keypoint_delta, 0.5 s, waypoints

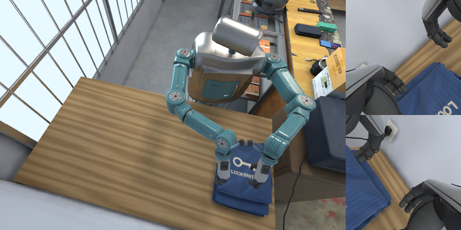R 255 868 181, 0 99 10, 2 10 -99, 47, tips 15 16 124, 21 77 125, 4 78 125. L 407 867 168, 2 99 11, 19 -11 98, 47, tips 15 -16 124, 21 -78 125, 4 -78 125. Base. Camera 1045, 4 87 49, 100 -4 0

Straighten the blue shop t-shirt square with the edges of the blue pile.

R503501499499499504499500495t500500500i500500500m500500500 L503501499500499504499500496t500500500i500500500m500500500 B540603457
